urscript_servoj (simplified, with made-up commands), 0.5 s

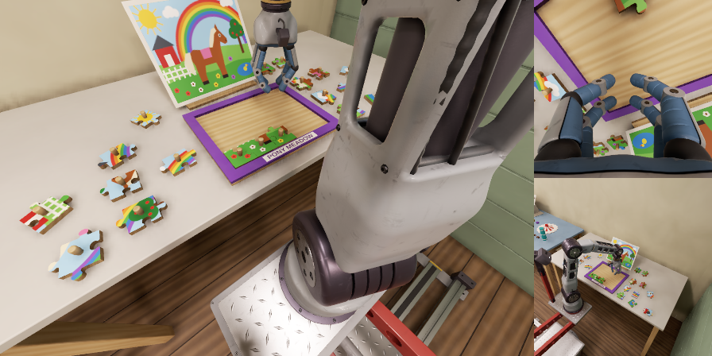R joints 23 4 113 0 63 -89, 700 -167 77, 0 1 -100, 42 91 1, 20, tips 18 -18 147, 18 18 147, -18 18 147, -18 -18 147. Torso joints 124. Base. Camera 301 146 328, 49 -36 -79, -59 -81 0
servoj([0.4086, 0.0732, 1.9712, 0.0076, 1.0993, -1.5489])
rq_move(215)
set_thumb([0.018, -0.018, 0.147])
set_index([0.018, 0.018, 0.147])
set_middle([-0.018, 0.018, 0.147])
set_ring([-0.018, -0.018, 0.147])
set_torso([0.124])
set_base([0.000, 0.000, 0.0000])

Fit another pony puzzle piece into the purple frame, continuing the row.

servoj([0.4541, 0.3518, 1.5922, 0.0063, 1.1956, -0.9452])
set_index([0.018, 0.019, 0.147])
set_middle([-0.018, 0.017, 0.147])
